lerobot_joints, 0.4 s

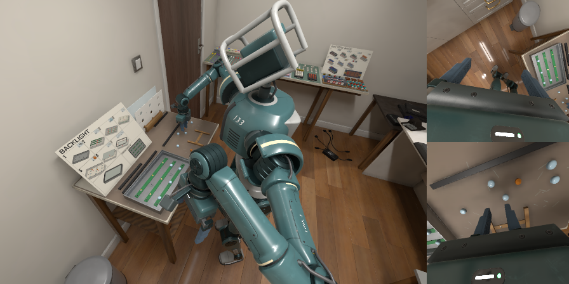R joints 24 87 -56 114 74 -63 60, 312 -423 69, 0 0 -100, -50 -87 0, 31. L joints 110 84 -75 136 -76 109 -104, 303 330 385, 22 9 -97, 38 -92 0, 110. Torso joints 489. Base. Camera 297 562 884, -13 -71 -69, -99 13 5
{"right_j1.pos": 24.2, "right_j2.pos": 87.1, "right_j3.pos": -55.6, "right_j4.pos": 113.8, "right_j5.pos": 73.7, "right_j6.pos": -62.9, "right_j7.pos": 59.5, "right_grip.pos": 28, "left_j1.pos": 110.3, "left_j2.pos": 83.8, "left_j3.pos": -75.1, "left_j4.pos": 136.2, "left_j5.pos": -76.1, "left_j6.pos": 109.2, "left_j7.pos": -104.3, "left_grip.pos": 100, "t1.pos": 489.3, "forward.pos": 0.0, "left.pos": 0.0, "turn_left.pos": 0.0}

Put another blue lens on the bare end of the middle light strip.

{"right_j1.pos": 21.5, "right_j2.pos": 86.7, "right_j3.pos": -57.6, "right_j4.pos": 109.0, "right_j5.pos": 73.3, "right_j6.pos": -57.7, "right_j7.pos": 56.1, "right_grip.pos": 28, "left_j1.pos": 110.3, "left_j2.pos": 83.9, "left_j3.pos": -75.0, "left_j4.pos": 136.3, "left_j5.pos": -76.0, "left_j6.pos": 109.2, "left_j7.pos": -104.2, "left_grip.pos": 100, "t1.pos": 489.3, "forward.pos": -0.1, "left.pos": 0.1, "turn_left.pos": 0.0}
